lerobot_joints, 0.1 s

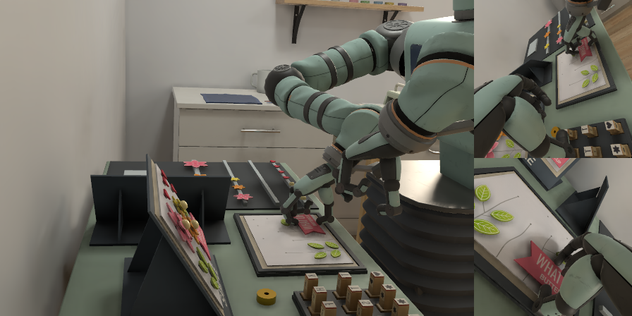R joints 85 9 -85 103 78 -122 153, 385 114 808, 0 0 -100, 100 0 0, 20, tips 13 17 90, 14 61 91, 5 37 59. L joints 62 114 -67 119 150 -50 -47, 397 360 935, 0 0 -100, -47 88 0, 25, tips 13 -13 91, 13 -65 92, 6 -36 63. Torso joints 196. Base. Camera 658 920 1152, -17 -95 -26, -99 16 5
{"right_j1.pos": 84.5, "right_j2.pos": 9.2, "right_j3.pos": -84.7, "right_j4.pos": 103.1, "right_j5.pos": 77.5, "right_j6.pos": -122.0, "right_j7.pos": 152.8, "right_grip.pos": 25, "right_thumb_x.pos": 13.1, "right_thumb_y.pos": 16.6, "right_thumb_z.pos": 90.0, "right_index_x.pos": 13.8, "right_index_y.pos": 61.2, "right_index_z.pos": 90.9, "right_middle_x.pos": 5.2, "right_middle_y.pos": 36.9, "right_middle_z.pos": 58.9, "left_j1.pos": 62.2, "left_j2.pos": 113.8, "left_j3.pos": -67.0, "left_j4.pos": 119.0, "left_j5.pos": 150.0, "left_j6.pos": -50.4, "left_j7.pos": -46.9, "left_grip.pos": 32, "left_thumb_x.pos": 13.0, "left_thumb_y.pos": -12.7, "left_thumb_z.pos": 90.9, "left_index_x.pos": 13.3, "left_index_y.pos": -65.4, "left_index_z.pos": 91.6, "left_middle_x.pos": 5.6, "left_middle_y.pos": -36.1, "left_middle_z.pos": 62.5, "t1.pos": 195.7, "forward.pos": 0.0, "left.pos": 0.0, "turn_left.pos": 0.0}

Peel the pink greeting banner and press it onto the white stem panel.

{"right_j1.pos": 84.4, "right_j2.pos": 9.1, "right_j3.pos": -84.8, "right_j4.pos": 103.1, "right_j5.pos": 77.4, "right_j6.pos": -121.9, "right_j7.pos": 152.8, "right_grip.pos": 31, "right_thumb_x.pos": 12.1, "right_thumb_y.pos": 12.6, "right_thumb_z.pos": 90.0, "right_index_x.pos": 12.8, "right_index_y.pos": 64.2, "right_index_z.pos": 90.9, "right_middle_x.pos": 5.2, "right_middle_y.pos": 36.9, "right_middle_z.pos": 59.9, "left_j1.pos": 62.2, "left_j2.pos": 113.9, "left_j3.pos": -67.0, "left_j4.pos": 119.0, "left_j5.pos": 150.0, "left_j6.pos": -50.4, "left_j7.pos": -46.9, "left_grip.pos": 32, "left_thumb_x.pos": 12.9, "left_thumb_y.pos": -12.7, "left_thumb_z.pos": 90.9, "left_index_x.pos": 13.3, "left_index_y.pos": -65.4, "left_index_z.pos": 91.5, "left_middle_x.pos": 5.6, "left_middle_y.pos": -36.1, "left_middle_z.pos": 62.6, "t1.pos": 195.6, "forward.pos": -0.1, "left.pos": -0.1, "turn_left.pos": 0.0}
